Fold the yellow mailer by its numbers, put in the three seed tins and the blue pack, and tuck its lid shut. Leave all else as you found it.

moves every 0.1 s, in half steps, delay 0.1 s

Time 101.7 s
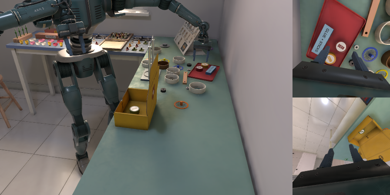C531 R424598500524591466582500557050e350560477 L588651614496598483402500521071e529564650

hold
hold
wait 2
L501522496
L500544493500498500500
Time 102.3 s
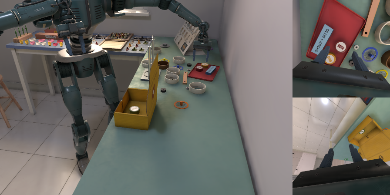C531 R424598500524591466582500557050e350559477 L588651614496598483402500521071e529565649

L500548493
L500538497
L498532499
L500526500
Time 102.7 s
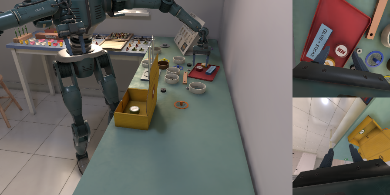C531 R424598500524591466582500557050e350559477 L588660613496598483402500521071e530568645

L500516500
hold
hold
L500500500498500499497
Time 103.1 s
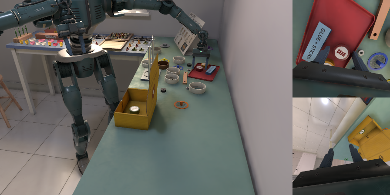C531 R424598500524591466582500557050e350559477 L588664613496598483402500521071e531570644

L500500500498500499496
hold
L500500500500500500497
hold
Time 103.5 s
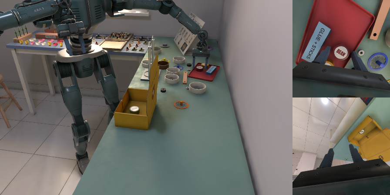C531 R424598500524591466582500557050e350559477 L588664613497598482402500521064e530570644

L500500500501500498497
hold
L500500500500500500497
hold
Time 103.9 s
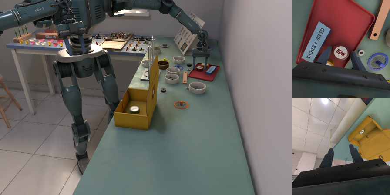C531 R424598500524591466582500557050e350560477 L588663613497599483402501521058e530570644

L500500500500500500497
hold
L500500500500500500497
hold
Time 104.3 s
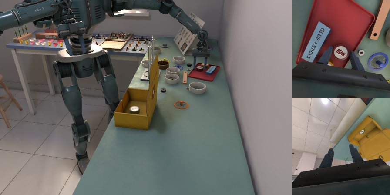C531 R424598500524591466582500557050e350559477 L588664613497599483402501521052e530570644

L500500500500500500497
hold
hold
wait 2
L501452498
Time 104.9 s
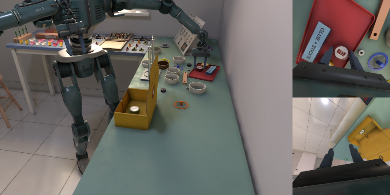C531 R424598500524591466582500557050e350559477 L588664613497599483402501521050e530570644

L498406496499500502500
L488392486
L474404468
L460424444
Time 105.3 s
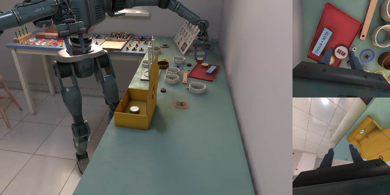C531 R424598500524591465582500557050e350559477 L585642609497598483402501521050e527562654

L446444429
L438454420500500500500
L437456418
L438456417
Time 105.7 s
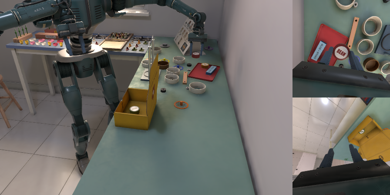C531 R424598500524591466582500557050e350559477 L573631593498599483402501521050e526560656

L438456417498500499500
L438456417
L437456418
L429462425
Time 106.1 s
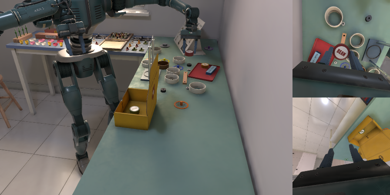C531 R424598500524591465582500557050e350559477 L561622577499598483402503521050e527560653

L420472433500500500500
L410482443e514496473
L401494454e511494476
L395498460
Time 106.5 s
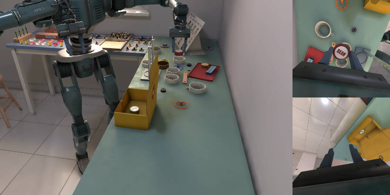C531 R424598500524591465582500557050e350559477 L539617562499598483402503521050e531560645

L395500462500500500500
L395500462
L395502462500500500500
L396502461
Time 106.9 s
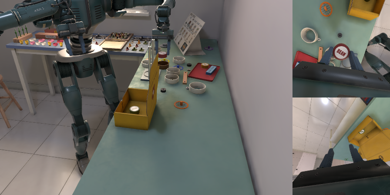C531 R424598500524591466582500557050e350559477 L519617554500598483402504521050e533560638

L396500461498500499500e511502417
L396500461e508498410
L401502454500500500500e502504398
L423512436
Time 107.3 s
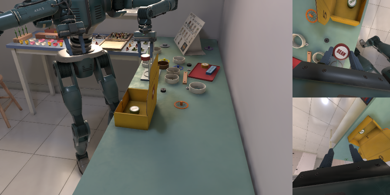C531 R424598500524591465582500557050e350560477 L497618545501598482402505521050e536561621

L447522414500500500500
L470528401
L486532396498500499500
L495532392
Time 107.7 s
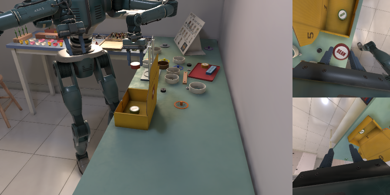C531 R424598500524591465582500557050e350560477 L486623523501598482402505521050e531566591

L496532394498500499500
L495532395
L496532394497500498500
L496532391
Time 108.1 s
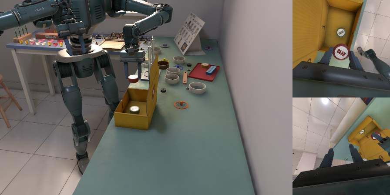C531 R424598500524591465582500557050e350560477 L485630502502598482402505520050e524569577

L496534394
L497540399498500499500
L498552408498502496500
L500574437
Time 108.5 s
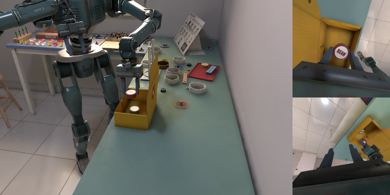C531 R424598500524591465582500557050e350560477 L483638480502598482402506520050e509573561

L503594470
L507590490
L507574498
L506556499
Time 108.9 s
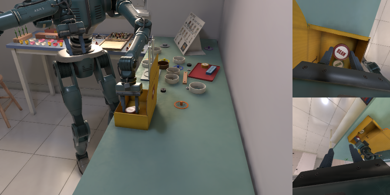C531 R424598500524591466582500557050e350560477 L483659474503598482402507521050e494584554

L503540500
L502520501
L502506501500500500512
hold
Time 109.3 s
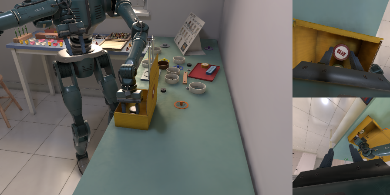C531 R424598500524591466582500557050e350560477 L483664474503598482402507521054e491586554

hold
hold
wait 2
L500450500500500500509
L500400503499498502500
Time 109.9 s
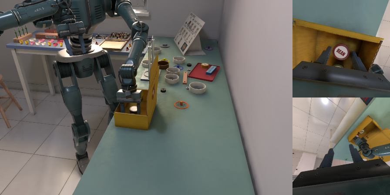C531 R424598500524591466582500557050e350560477 L483663474503598482402507521062e493584554

L503382520498488503500
L500392540500476507500
L501406564499462512500
L500422586496450515500
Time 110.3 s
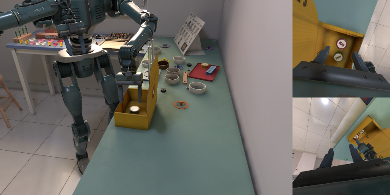C531 R424598500524591466582500557050e350560477 L483638479502598480400504508071e509573561

L500432598497442518500
L502438602495438519500e569476581
L512446600495436519500
L524454600497436520500
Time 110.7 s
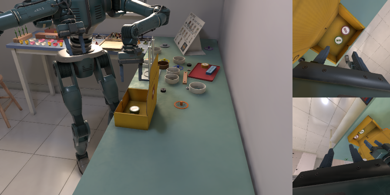C531 R424598500524591466582500557050e350559477 L483625498500597477405493471071e521570574

L548470592497436520500
L571484585497436520500
L585494580495436519500
L591500578497438518500
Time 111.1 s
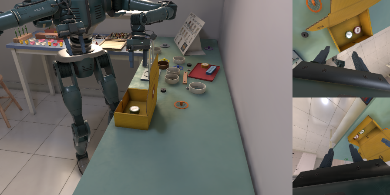C531 R424598500524591466582500557050e350559477 L496617520498596471436477427071e534568604

L594502575497440518500
L595502573497440518500
L594502575495438519500
L593506576494438518500
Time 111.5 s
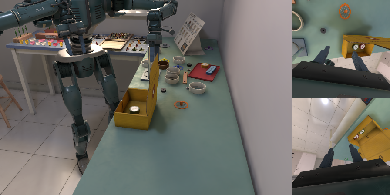C531 R424598500524591466582500557050e350559477 L516617537500595467479468408071e534567630

L587514580495440516500
L582522583497438518500
L581526585497438518500
L581526585495440516500
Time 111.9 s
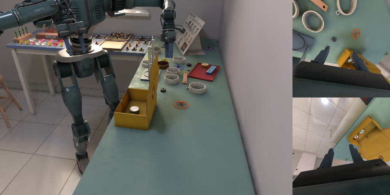C531 R424598500524591466582500557050e350559477 L533620553503593465522465409071e530564647

L583528586495440516500
L581528588495438516500
L580528587495438516500
L581526585495438516500e480486533
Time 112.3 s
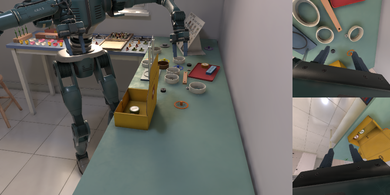C531 R424598500524591466582500557050e350559477 L553627575509592463569468436071e521556663

L583528586497440518500e483494525
L581526585497440518500e488496516
L580528587495438516500e493498510
L581528588495438516500
